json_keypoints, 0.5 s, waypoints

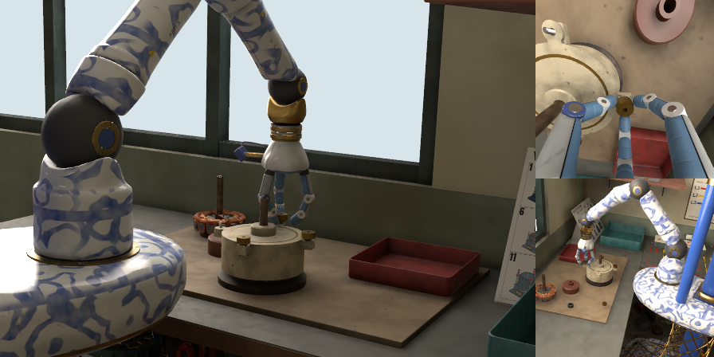R 526 123 117, 0 0 -100, 100 6 0, 28, tips 0 -22 147, 19 11 147, -18 11 147. Base. Camera -406 -1039 473, 60 78 -19, 80 -60 3
{"arm": {"points": [525.9, 123.5, 236.6, 502.4, 122.0, 116.6, 550.0, 124.9, 116.7], "thumb": [0.0, -22.1, 146.9], "index": [19.2, 11.1, 147.0], "middle": [-18.4, 10.6, 146.9]}, "base": [0.0, 0.0, 0.000]}

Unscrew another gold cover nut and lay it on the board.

{"arm": {"points": [526.7, 122.8, 236.8, 510.7, 113.3, 116.8, 543.3, 132.4, 116.8], "thumb": [0.0, -19.5, 146.9], "index": [17.3, 9.4, 146.5], "middle": [-9.3, 5.2, 146.1]}, "base": [-0.2, -0.1, 0.000]}
